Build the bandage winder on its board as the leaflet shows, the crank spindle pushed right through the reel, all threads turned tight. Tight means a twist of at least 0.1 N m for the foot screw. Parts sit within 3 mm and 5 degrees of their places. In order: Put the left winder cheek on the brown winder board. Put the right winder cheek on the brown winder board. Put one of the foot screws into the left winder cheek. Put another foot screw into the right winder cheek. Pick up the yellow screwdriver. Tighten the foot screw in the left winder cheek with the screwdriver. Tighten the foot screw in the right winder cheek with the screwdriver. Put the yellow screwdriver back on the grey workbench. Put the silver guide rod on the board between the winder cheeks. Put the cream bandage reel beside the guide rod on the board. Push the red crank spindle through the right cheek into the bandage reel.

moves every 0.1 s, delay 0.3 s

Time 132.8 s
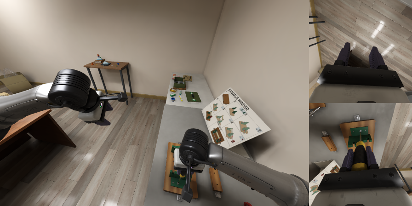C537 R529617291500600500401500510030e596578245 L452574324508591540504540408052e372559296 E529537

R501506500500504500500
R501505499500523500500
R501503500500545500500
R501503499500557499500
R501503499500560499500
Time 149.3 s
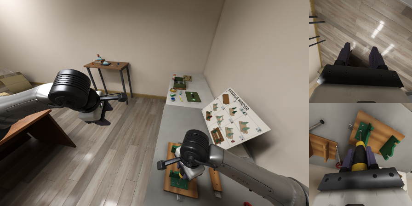C537 R530618291500600500442500582030e596582245 L452574324508591540504540408052e371559296 E529537

R500500501500464500500
R500500501500486500500
hold
hold
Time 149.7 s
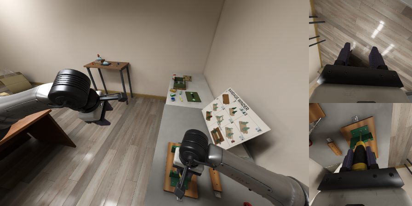C537 R529618291500600500403500522030e596581245 L452574324508591540504540408052e371559296 E529537

R500503499
R500506499500504500500
R500505500500524500500
R501502500500546500500
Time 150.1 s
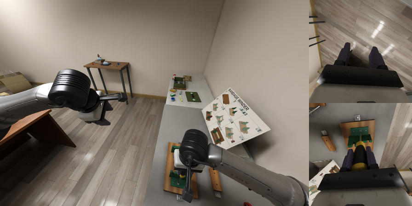C537 R529618291500600500401500510030e596582245 L452574324508591540504540408052e371559296 E529537

R501502499500557500500
R501502499500560500500
R501502499500560500500
R500502499500560500500
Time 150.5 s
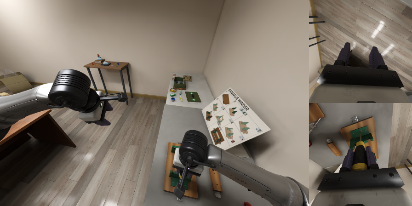C537 R529619291500600500409500541030e596582245 L452574324508591540504540408052e371559296 E529537

R500502499500560499500
R500502499500560499500
R500502499500560500500
R500502499500560500500
